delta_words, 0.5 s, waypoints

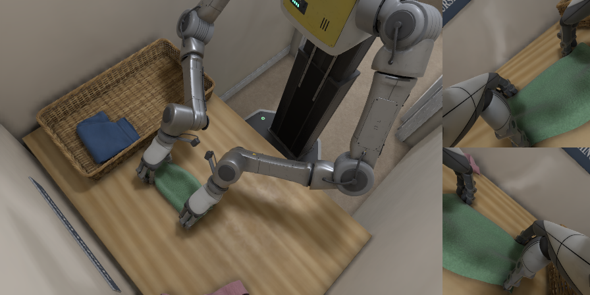R -153 1071 458, -2 100 -1, -69 -2 -72, 85, tips 10 1 136, 24 99 138, 6 106 136, -11 107 131. L -20 1072 321, -2 100 -2, 74 2 67, 98, tips 9 8 133, 25 -106 135, 7 -107 135, -11 -107 131. Base. Camera 1089, 5 89 46, 100 -6 0

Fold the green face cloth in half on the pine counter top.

R left 1 down 3 tipaway 0 open 9t499495499i500507498m500501500r500498500 L left 1 down 1 tipaway 0 close 14t501491501i500505501m500503500r500508500 B500500500
